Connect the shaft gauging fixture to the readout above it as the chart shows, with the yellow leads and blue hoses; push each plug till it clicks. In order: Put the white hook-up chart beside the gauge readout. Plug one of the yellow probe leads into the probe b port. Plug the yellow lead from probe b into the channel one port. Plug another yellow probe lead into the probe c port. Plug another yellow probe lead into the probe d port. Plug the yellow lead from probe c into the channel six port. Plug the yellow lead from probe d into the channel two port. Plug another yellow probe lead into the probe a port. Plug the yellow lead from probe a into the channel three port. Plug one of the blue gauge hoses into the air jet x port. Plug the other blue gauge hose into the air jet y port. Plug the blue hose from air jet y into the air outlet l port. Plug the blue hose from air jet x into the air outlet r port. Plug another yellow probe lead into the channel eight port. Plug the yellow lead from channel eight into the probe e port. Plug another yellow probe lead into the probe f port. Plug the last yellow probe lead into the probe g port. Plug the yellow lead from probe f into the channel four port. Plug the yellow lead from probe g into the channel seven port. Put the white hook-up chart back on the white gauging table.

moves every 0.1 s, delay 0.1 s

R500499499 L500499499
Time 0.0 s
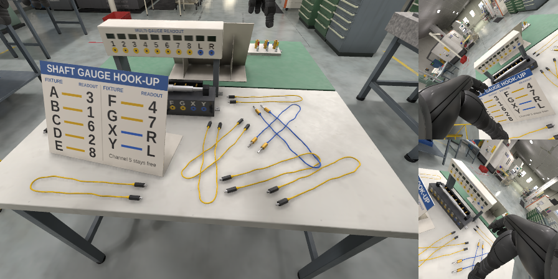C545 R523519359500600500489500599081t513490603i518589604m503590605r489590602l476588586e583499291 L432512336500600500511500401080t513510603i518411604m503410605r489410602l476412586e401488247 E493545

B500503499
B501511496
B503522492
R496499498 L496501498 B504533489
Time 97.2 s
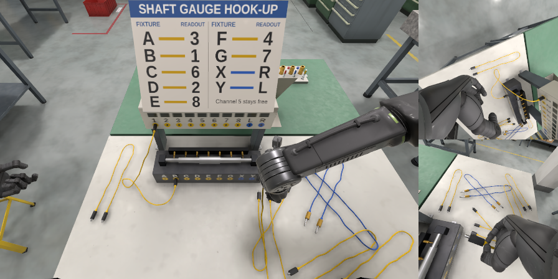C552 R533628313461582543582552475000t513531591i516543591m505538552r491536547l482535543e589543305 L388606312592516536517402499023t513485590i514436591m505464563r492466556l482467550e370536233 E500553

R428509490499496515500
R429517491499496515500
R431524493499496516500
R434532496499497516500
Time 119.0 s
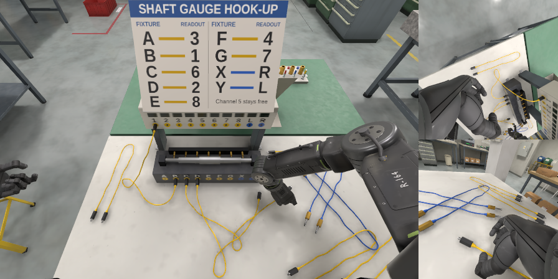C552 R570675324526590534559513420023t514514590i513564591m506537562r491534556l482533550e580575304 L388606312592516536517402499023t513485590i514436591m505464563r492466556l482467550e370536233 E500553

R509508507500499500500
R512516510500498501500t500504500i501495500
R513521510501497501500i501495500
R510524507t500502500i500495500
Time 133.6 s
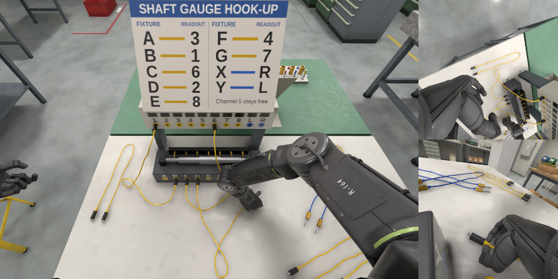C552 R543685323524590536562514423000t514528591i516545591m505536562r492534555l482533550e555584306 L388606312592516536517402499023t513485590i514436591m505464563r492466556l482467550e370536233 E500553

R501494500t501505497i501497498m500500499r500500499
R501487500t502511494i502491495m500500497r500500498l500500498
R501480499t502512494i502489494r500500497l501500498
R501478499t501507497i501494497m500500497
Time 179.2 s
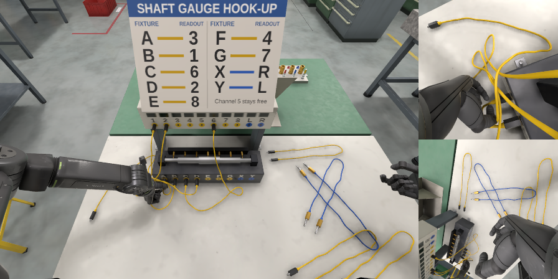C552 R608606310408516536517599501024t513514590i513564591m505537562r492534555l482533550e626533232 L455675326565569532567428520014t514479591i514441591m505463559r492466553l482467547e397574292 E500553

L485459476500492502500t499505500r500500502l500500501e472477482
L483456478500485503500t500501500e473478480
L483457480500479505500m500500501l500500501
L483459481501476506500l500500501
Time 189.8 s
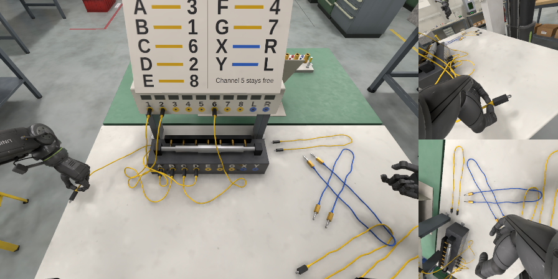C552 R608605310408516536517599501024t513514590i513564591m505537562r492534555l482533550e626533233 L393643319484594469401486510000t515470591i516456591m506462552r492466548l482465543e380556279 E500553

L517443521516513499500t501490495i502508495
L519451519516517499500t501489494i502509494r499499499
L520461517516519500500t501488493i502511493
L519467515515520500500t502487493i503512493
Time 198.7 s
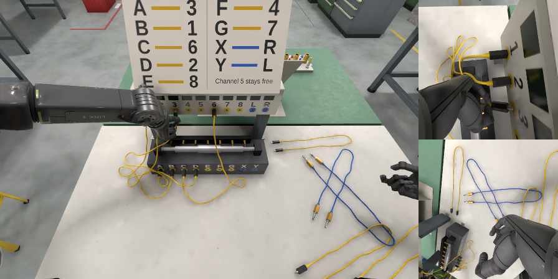C552 R608606310408515536517599501024t513514590i513564591m505537562r492534555l482533550e626533233 L472620364561552559553417518000t510469590i516457592m506462552r491464547l482465543e403547303 E500553

L499493498
L499491498
L499489498
L499488498
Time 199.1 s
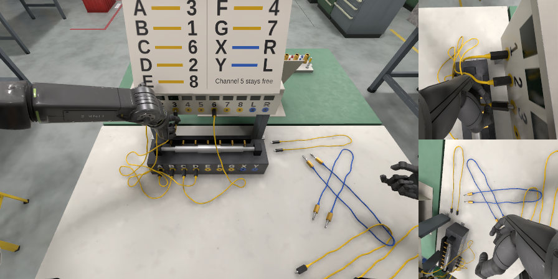C552 R608606310408515536517599501024t513514590i513564591m505537562r492534555l482533550e626533233 L472618363561552559553417518000t510469590i516457592m506462552r491464547l482465543e402546303 E500553

L499488498
L499489499
L499491500
L499493503
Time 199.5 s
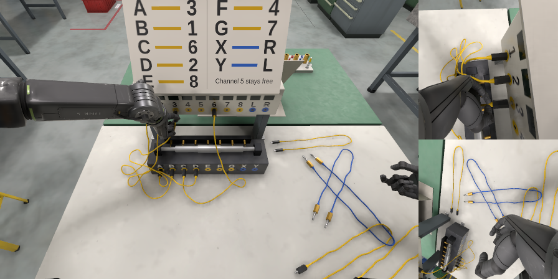C552 R608606310408515536517599501024t513514590i513564591m505537562r492534555l482533550e626533233 L472615362561552559553417518000t510469590i516457592m506462552r491464547l482465543e401544302 E500553

L499495507
L499497510
L500498511
hold
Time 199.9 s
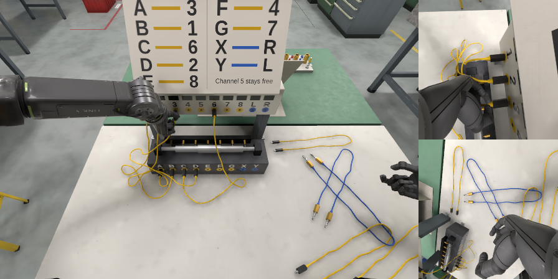C552 R608605310408515536517599501024t513514590i513564591m505537562r492534555l482533550e626533234 L472614364561553559553417519000t510469590i516456592m506462552r491464547l482465543e402544303 E500553

hold
hold
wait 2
L499499505
hold
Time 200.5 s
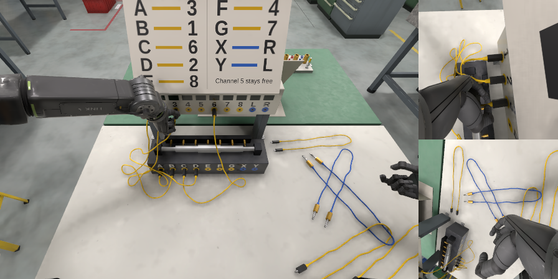C552 R608606310408515536517599501024t513514590i513564591m505537562r492534555l482533550e626533234 L472614365561553559553417519000t510469590i516456592m506462552r491464547l482465543e403544304 E500553

hold
R499498501497503501500 L499499498t506489494i503511492m500500501
R499496502494506502500 L499499490t504499499i500499498m500501504r500500502l500500502
R498498503489510504500 L499499481t503511501i498485500m500501507r500502504l501503504
R498501503486513506500 L498498473t502516501i497481500r500502507l500502504
R498503501484516507500 L492486471500500500500t501515500i498480501
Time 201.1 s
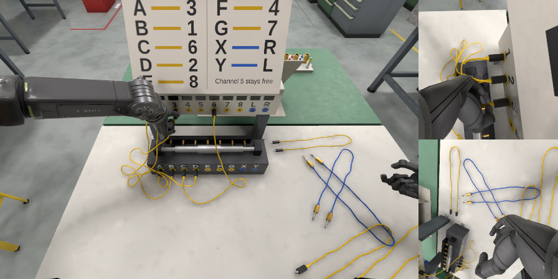C552 R608605311410516541514599493024t513514590i513564591m505537562r492534555l482533550e626532233 L472614361561552559553417519004t513473590i515449591m506463557r492465550l482466545e400544301 E500553

R498505501483517507500 L484473473499500500500t500510501i499490500m500500504e479484482
R498507501482518507500 L472462475497500500500t500504500r500500502l501500501
R498509503482517507500 L460458474495500500500t500501500l501500501
R498510503482518507500 L448463474492502499500i500501500
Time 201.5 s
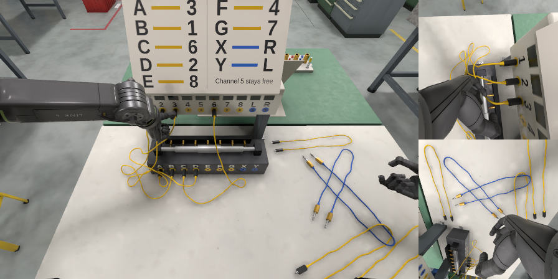C552 R608607312418518554503596473024t513514590i513564591m505537562r492534555l482533550e626532235 L466605353561553559553418520024t513486591i514435592m506463562r492466555l482467548e392539294 E500553

R498510503482518506500 L439471473490504498500l500500501
R497510502482518506500 L433481472489506496500l500500501
R497510501481518506500 L431489471488508493500l500500502
R497510501481518506500 L430494470489510490500
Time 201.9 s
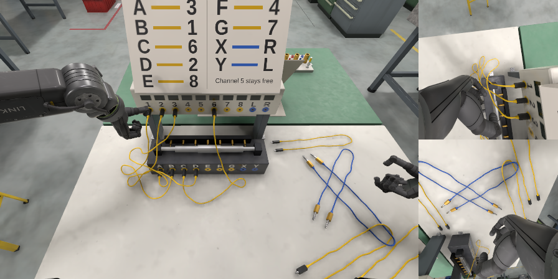C552 R608610314428524565489589455024t513514590i513564591m505537562r492534555l482533550e626533237 L448597345564557551552419526023t514486591i514436592m506463562r492466555l482467549e378539276 E500553

R498511501481518506500 L429498469491511487500
R498511501482518506500 L430499467494511484500
R498512500482518505500 L430500465497511482500
R498512500482518505500 L431500463502510481500
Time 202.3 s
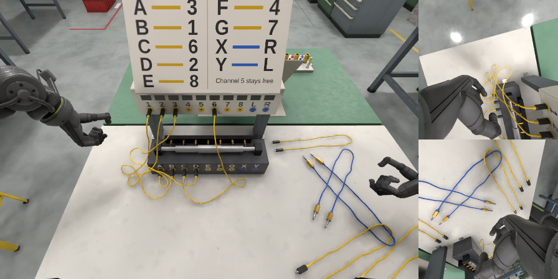C552 R608614315439534572473577442024t513514590i513564591m505537562r492534555l482533550e627535239 L427596335577552538544415528023t514485591i514436592m506463562r492466555l482467550e370545255 E500553

R498512500481518505500 L432499461507509481500
R498511500481518505500 L433500459511508482500
R498511499481518505500 L435501459515506483500e502518442
R497511499482518505500 L439509459517504486500e505515446
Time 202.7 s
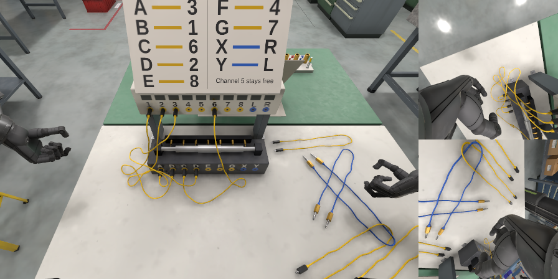C552 R608619315452546575457562434024t513514590i513564591m505537562r492534555l482533550e627537241 L406595323589533533528406519023t514485591i514436592m506463562r492466555l482467550e369550236 E500553

R497512499482518505500 L445518462518502490500
R497512499482518505500 L460527470514500494500
R497512499481518504500 L475531479
R496512498481518504500 L488525489
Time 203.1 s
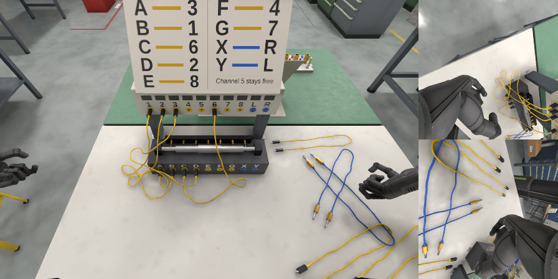C552 R607623315463558573441546434024t513514590i513564591m505537562r492534555l482533550e628541242 L390600313592516535517401501023t514485591i514436592m506463562r492466555l482467550e370554225 E500553

R496511498481519504500 L495515494501500501500
R496511498482519504500
R496511498482519504500
R496511497482518503500
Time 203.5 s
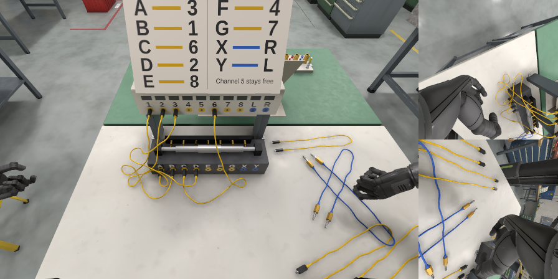C552 R606627315475571566426530440024t513514590i513564591m505537562r492534555l482533550e628544243 L388606311592516535517402499023t514485591i514436592m506463562r492466555l482467550e370554224 E500553

R495511497481518503500
R495510498481518503500
R494510498481519503500
R494510498482519503500
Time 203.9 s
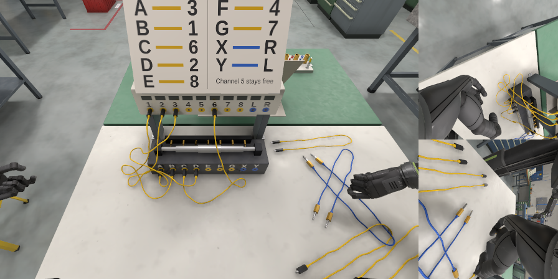C552 R605631314484583554414515451024t513514590i513564591m505537562r492534555l482533550e628548244 L388606311592516535518402499023t514485591i514436592m506463562r492466555l482467550e370554224 E500553

R493510497482519503500
R493510497482519502500
R493510498482519502500
R493510498482519502500
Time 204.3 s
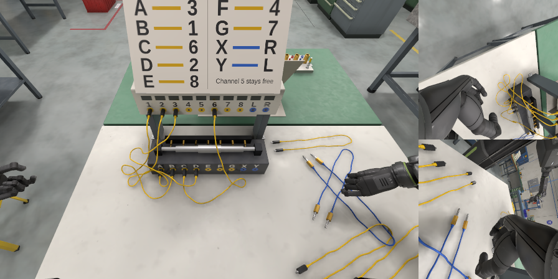C552 R603635313491592539405504468024t513514590i513564591m505537562r492534555l482533550e627553245 L388606311592516535518402499023t514485591i514436592m506463562r492466555l482467550e370554224 E500553

R492509498482519502500
R492509498482519502500
R492510498482519502500
R492510498482519501500
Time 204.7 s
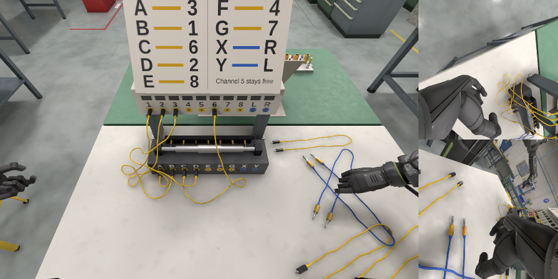C552 R601638312495598521401498488024t513514590i513564591m505537562r492534555l482533550e627558246 L388606311592516535518402499023t514485591i514436592m506463562r492466555l482467550e370554224 E500553

R491510499482520501500
R490511499482520501500
R490512499482520501500
R490513499483519501500
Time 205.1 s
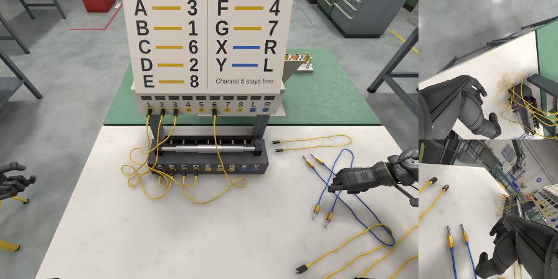C552 R598642311496600502401496510024t513514590i513564591m505537562r492534555l482533550e625563248 L388606311592516535518402499023t514485591i514436592m506463562r492466555l482467550e370554224 E500553

R489515499483519501500
R489519500483519500500
R489523500484518500500
R491529499487515500500
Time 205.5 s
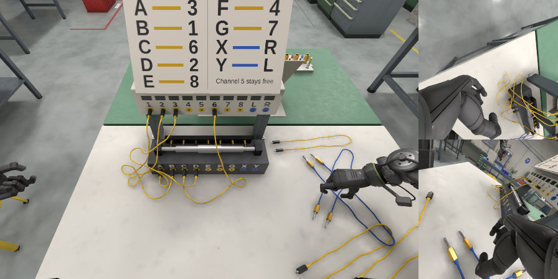C552 R595647311494598484405499531024t513514590i513564591m505537562r492534555l482533550e624569250 L388606311592516535518402499023t514485591i514436592m506463562r492466555l482467550e370554224 E500553

R494531498491510500500
R496525497495506499500
L501499499
hold
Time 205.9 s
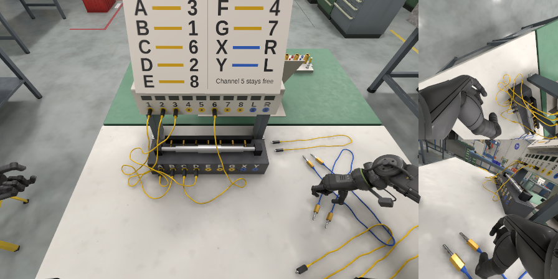C552 R593656310492596474409503542024t513514590i513564591m505537562r492534555l482533550e621575252 L388606311592516535518402499023t514485591i514436592m506463562r492466555l482467550e370554224 E500553

R500501499500500500500
R500500499
hold
hold
hold
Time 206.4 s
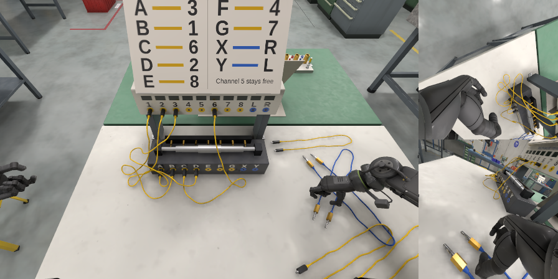C552 R593657310492596474409504542024t513514590i513564591m505537562r492534555l482533550e621575252 L388605311592516535518402499023t514485591i514436592m506463562r492466555l482467550e370554224 E500553

hold
R501499499
hold
R501500500
R501500500 L501499499
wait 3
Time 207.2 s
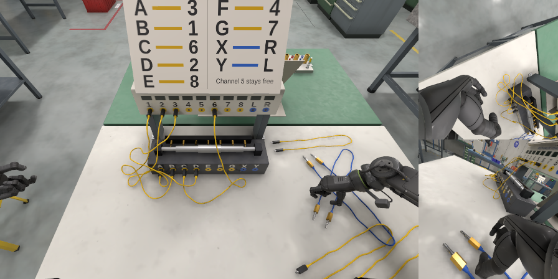C552 R593657310492596474409504542024t513514590i513564591m505537562r492534555l482533550e621575252 L388605311592516535518402499023t514485591i514436592m506463562r492466555l482467550e370554224 E500553

R500505499t500502500i500497500
R500510499t500504500i500495500
R500517499501500500500
R500521499t501503500i501495500
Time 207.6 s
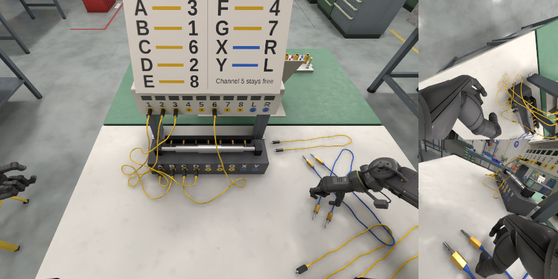C552 R593659310492596474409503542019t513517590i514560591m505537562r492534555l482533550e620577253 L388605311592516535518402499023t514485591i514436592m506463562r492466555l482467550e370554224 E500553

R500522499
R500520499t500502500
R500513499t500503500i500499500
hold
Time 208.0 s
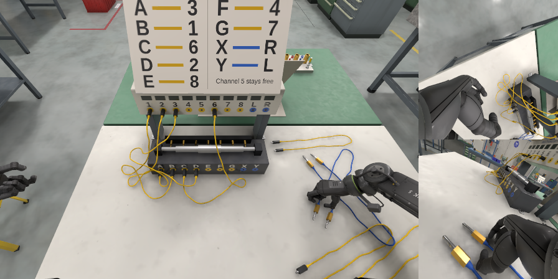C552 R593666310492596475409503542014t514520590i515557591m505537562r492534555l482533550e618581254 L388605311592516535518402499023t514485591i514436592m506463562r492466555l482467550e370554224 E500553

R500502499t500500499i500498500
Rt501504498i501494498m500500498r500500499l500500499
Rt501508497i502490496m500500497r500500497l500500498
Rt501510497i502490496l501500498
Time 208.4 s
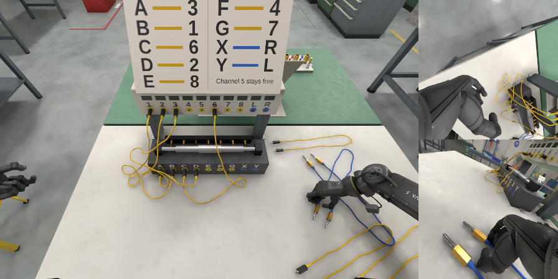C552 R593666310492596475409503542007t515524589i515551589m505537561r492534554l482533549e618582254 L388605311592516535518402499023t514485591i514436592m506463562r492466555l482467550e371554224 E500553

Rt500498502i499505502m500500502r500500501l500500501
Rr500500502
hold
hold
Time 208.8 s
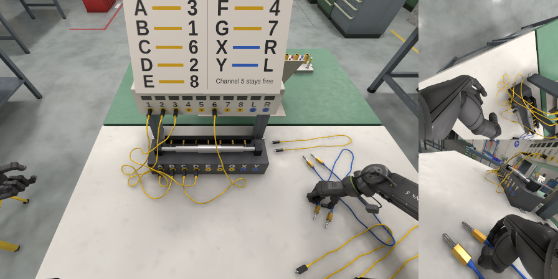C552 R593666310492596475409503542010t515523590i515555591m506537562r492534555l482533550e618582254 L388605311592516535518402499023t514485591i514436592m506463562r492466555l482467550e370554224 E500553

Ri499503501
hold
Rt500502500i500499501
Rt500505500i500496501
hold
Ri501496500
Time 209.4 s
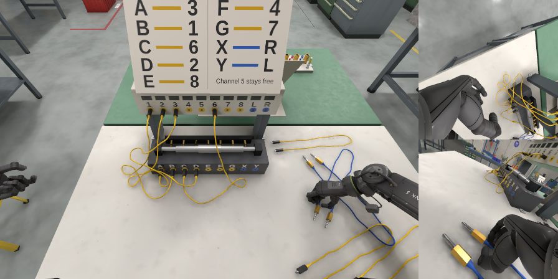C552 R593666310492596475409503542006t515526590i515553591m506537563r492534555l482533550e618582254 L388605311592516535518402499023t514485591i514436592m506463562r492466555l482467550e371554224 E500553

Rt500502500i501495500
hold
Rt500501500i500496500
Rt500502500i500496500
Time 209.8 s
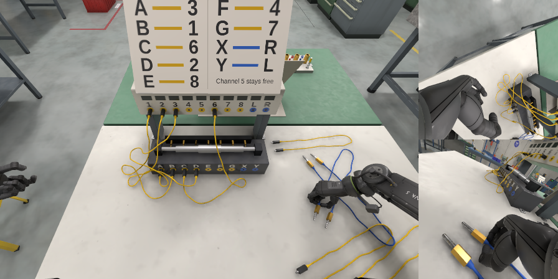C552 R593666310492596475409503542002t515528590i516548591m506537563r492534555l482533550e618582254 L388605311592516535518402499023t514485591i514436592m506463562r492466555l482467550e370554224 E500553

Rt500503500i500496500
Rt500503500i501496500
Rt500502499i500498499
Rt501508496i502493496m500500497r500500498l500500498
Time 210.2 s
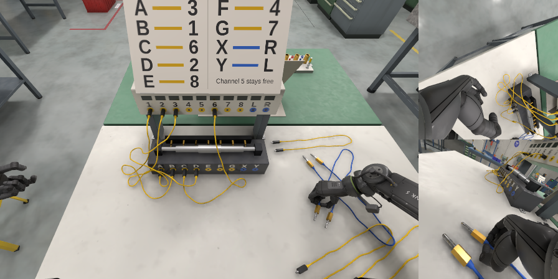C552 R593666310492596475409503542000t515529591i516546592m506537563r492534555l482533550e618582254 L388605311592516535518402499023t514485591i514436592m506463562r492466555l482467550e371554224 E500553

Rt501513493i502488492l501500498
Rt501510495i502491495r500500498
Rt500505498i499495498m500500497r500500498l501501498
Rt501505498r500500498
